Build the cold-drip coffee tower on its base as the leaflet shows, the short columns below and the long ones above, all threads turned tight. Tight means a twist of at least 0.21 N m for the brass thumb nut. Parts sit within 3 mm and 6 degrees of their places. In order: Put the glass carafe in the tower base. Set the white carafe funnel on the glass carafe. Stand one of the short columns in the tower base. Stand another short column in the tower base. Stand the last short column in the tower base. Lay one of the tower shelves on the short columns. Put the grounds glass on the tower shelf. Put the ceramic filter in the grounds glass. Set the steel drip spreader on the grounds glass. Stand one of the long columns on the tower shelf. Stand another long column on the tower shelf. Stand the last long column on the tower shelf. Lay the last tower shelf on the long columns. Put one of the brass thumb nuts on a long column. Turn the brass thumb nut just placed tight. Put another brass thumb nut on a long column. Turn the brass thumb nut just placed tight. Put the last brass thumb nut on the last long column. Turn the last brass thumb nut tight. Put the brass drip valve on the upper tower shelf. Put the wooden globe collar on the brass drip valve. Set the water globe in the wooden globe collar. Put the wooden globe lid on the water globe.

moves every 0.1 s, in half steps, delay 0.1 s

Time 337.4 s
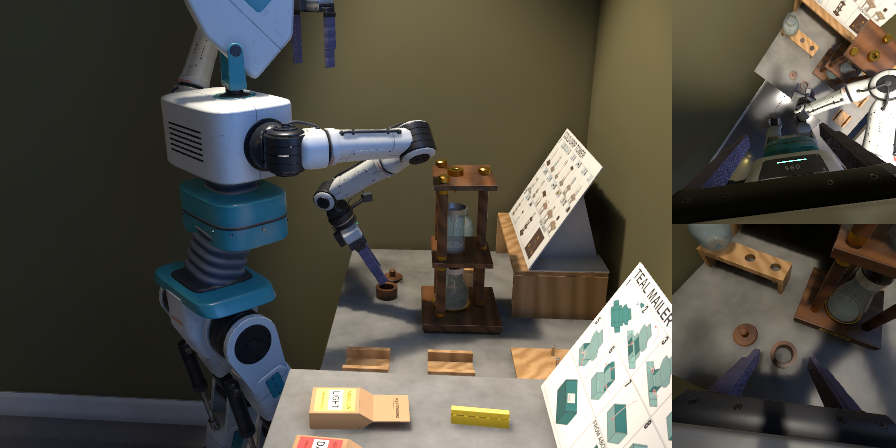C521 R526705674550587507513500401089e544604634 L486566690500600500561500421128e424529721

hold
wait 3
R508516501
R517534502e503528488
R518542501e504544479
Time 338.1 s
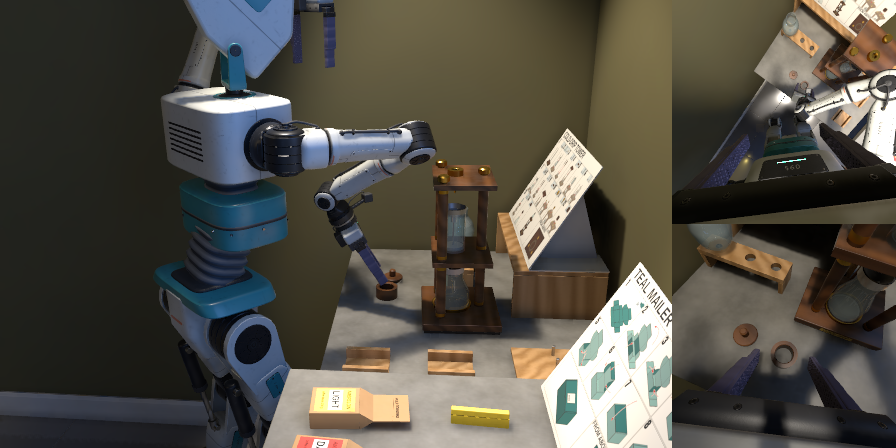C521 R527707674550587507513500401089e544607633 L486566690500600500561500421128e424529721

R520540502e505544473
R518536504e502544473
R515530503e501530482
R508518501
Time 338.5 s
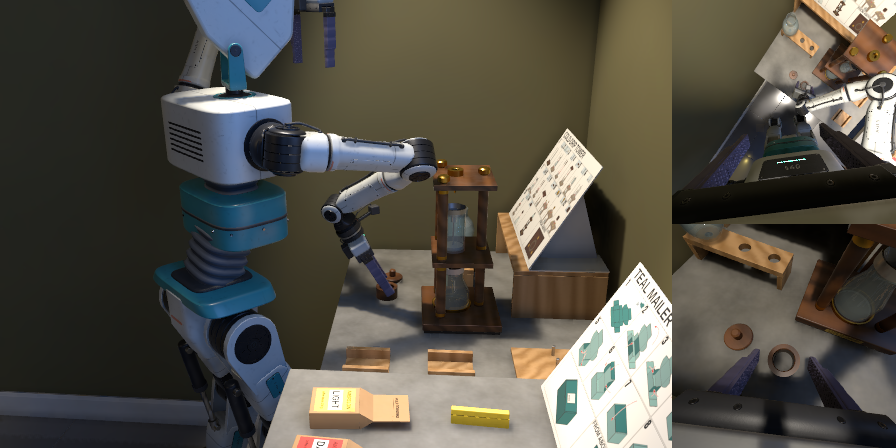C521 R531715674549587506513500401089e544616628 L486566690500600500561500421128e424529721

R503506500
hold
R500502497500500500462
hold
hold
